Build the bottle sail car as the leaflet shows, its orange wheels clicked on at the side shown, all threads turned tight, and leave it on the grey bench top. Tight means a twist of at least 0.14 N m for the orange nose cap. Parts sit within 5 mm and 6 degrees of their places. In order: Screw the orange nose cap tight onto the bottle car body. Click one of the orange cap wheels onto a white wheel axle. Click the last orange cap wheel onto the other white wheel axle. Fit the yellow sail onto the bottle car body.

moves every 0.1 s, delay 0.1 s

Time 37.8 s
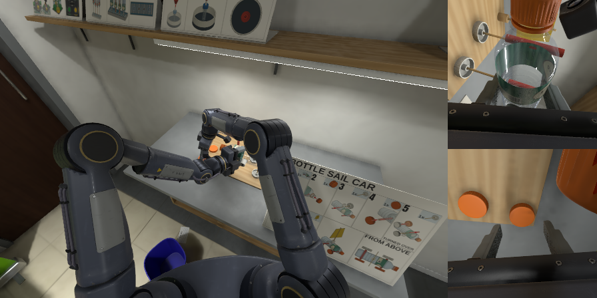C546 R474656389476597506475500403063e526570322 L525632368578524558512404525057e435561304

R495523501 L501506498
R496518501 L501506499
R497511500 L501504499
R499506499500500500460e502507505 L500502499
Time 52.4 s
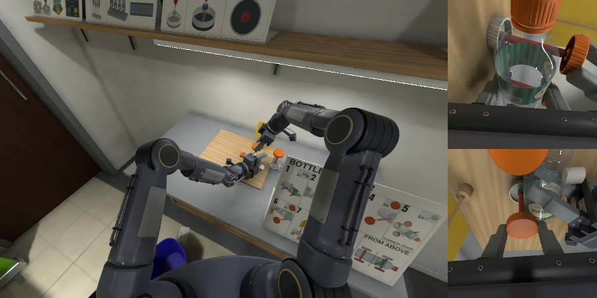C546 R539644390464592514463500407046e567557311 L549657380578524558511404525057e456585320

hold
R500499499500500499514
R500498498 L500499500
R500493498
R499485499 L499499499
R499475499500499499500 L498496499
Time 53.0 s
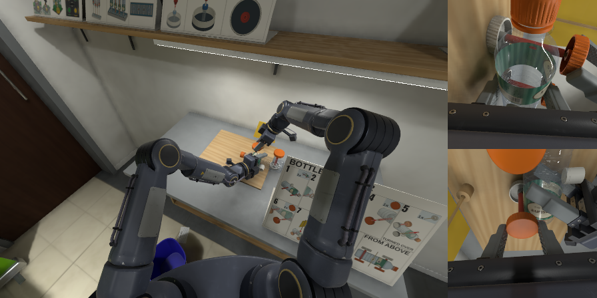C546 R539643390464592514463500407046e566556310 L549657380578524558511404525057e457585320

R500466500501497498500 L497497499498500501500
R501466502502493495500 L493496500493501503500
R504479504503490491500 L489484504492501504500
R504491507504488489500 L482484505488502507500
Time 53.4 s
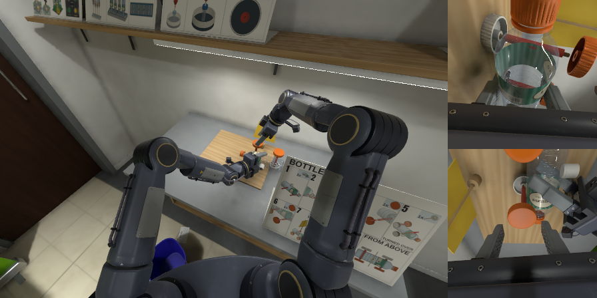C546 R539632391467593514468503405060e565553307 L548654380577527557513405527057e455582319

R505494507504487488476 L479487504485503509500
R505495508504486488500 L477490499484503510500
R505495508505485487500 L477492492484502510500
R505495508505485487500 L479495482484502510500
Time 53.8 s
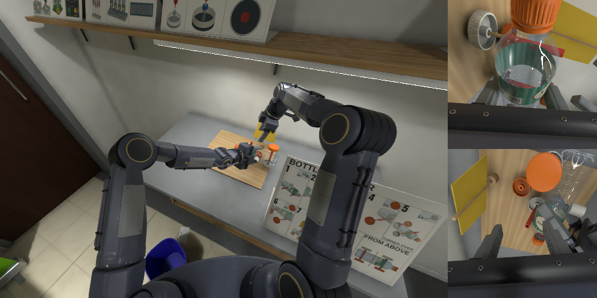C546 R542629394481597515488513402060e562554309 L540649382575547547525415545057e440580318

R505494508505486488500 L482497474484503510500
R506494508505486488500 L483498470484503510500
R506494508505486487500 L483499469483503510500
R505494509505486487500 L483499469483503510500
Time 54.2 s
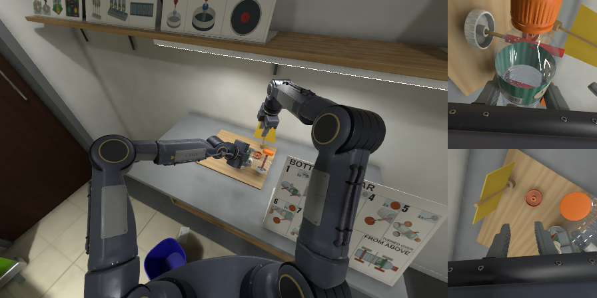C546 R544627398495598519513520403036e558554310 L532647373567567532538432563057e430580316

R505494509505486487500 L483498470483503510500
R505494509505486488500 L483498469483503510500
R506493508505486488500 L482498469483503510500
R506493509505486487500 L482497469483503510500
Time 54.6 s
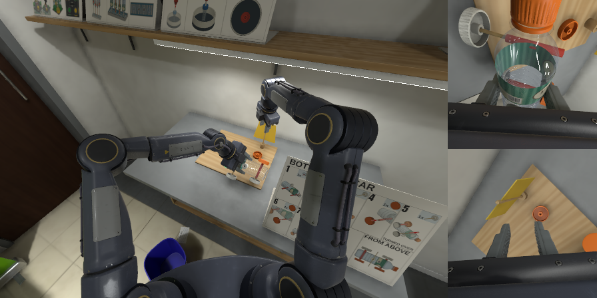C546 R547625403508596527537522410036e555554310 L524647361557581511549456575057e427578314

R505493509505486487500 L482497470483503510500e500502501
R505493509505486488500 L483497470483503510500e499507504
R505492509505486488500 L483498469482503510500
R505492508505486488500 L485501473483503510500e505508506
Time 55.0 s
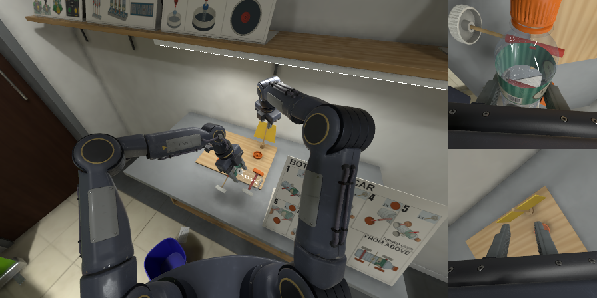C546 R549623407519591537559519422036e553553309 L517646348544589488556483581057e426578314

R505492507505486487500 L488507477483503510500e508518511
R505490506505486487500 L491516483483503510500e514525516
R504489506505486488500 L495523490484503510500
R504489506505486488500 L498526494488502508500
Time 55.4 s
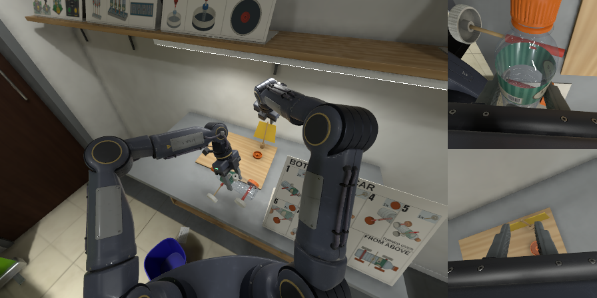C546 R551619411526584548577512437036e553551308 L511649339530588464560512579057e429584317

R504491505504488489500 L499525496492501505500
R502492503503490491500 L499520498
R501494502502493494500 L500512499499500501500
L500505499
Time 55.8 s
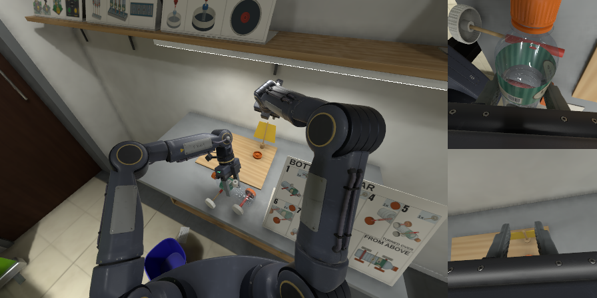C546 R553616413529576558588502453036e553550305 L510659337522584451560528575057e435592322

hold
L499500499
hold
hold
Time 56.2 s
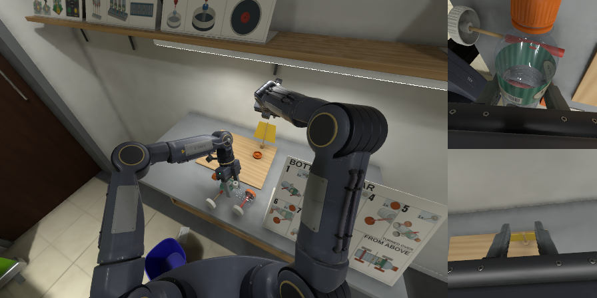C546 R553615414529575559590500456036e553549305 L510661338522585451560528575057e435592322

hold
R497501497501502499527 L499497498501501499500
R493503494501505499500 L499495498503501498500
R486506489501510498500 L497491496506500495500
